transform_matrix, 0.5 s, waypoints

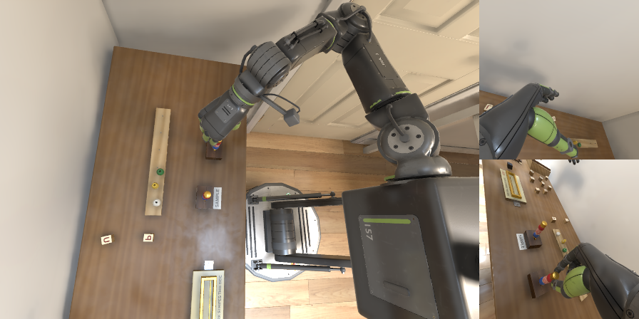R 405 -284 108, 1 0 -100, 77 64 0, 4, tips 13 33 125, 17 59 126, 7 45 70, -9 41 62, -22 41 56. L 591 108 259, -1 -95 -30, -97 -7 24, 96, tips 15 12 123, 21 -106 124, 4 -106 125, -13 -107 122, -28 -104 102. Camera 480 -100 662, -22 -22 -95, -98 5 21
right matrix: -0.643 0.766 0.008 0.405 0.766 0.643 -0.002 -0.284 -0.007 0.004 -1.000 0.108; gripper: 0.004; thumb: 0.013 0.033 0.125; index: 0.017 0.059 0.126; middle: 0.007 0.045 0.070; ring: -0.009 0.041 0.062; little: -0.022 0.041 0.056
left matrix: 0.245 -0.969 -0.006 0.591 -0.291 -0.067 -0.954 0.108 0.925 0.236 -0.299 0.259; gripper: 0.096; thumb: 0.015 0.012 0.123; index: 0.021 -0.106 0.124; middle: 0.004 -0.106 0.125; ring: -0.013 -0.107 0.122; little: -0.028 -0.104 0.102

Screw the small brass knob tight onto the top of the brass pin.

right matrix: -0.643 0.766 0.007 0.405 0.766 0.643 -0.002 -0.284 -0.006 0.004 -1.000 0.108; gripper: 0.011; thumb: 0.013 0.028 0.124; index: 0.017 0.063 0.125; ring: -0.009 0.041 0.063
left matrix: 0.245 -0.970 -0.006 0.591 -0.291 -0.067 -0.954 0.108 0.925 0.235 -0.298 0.259
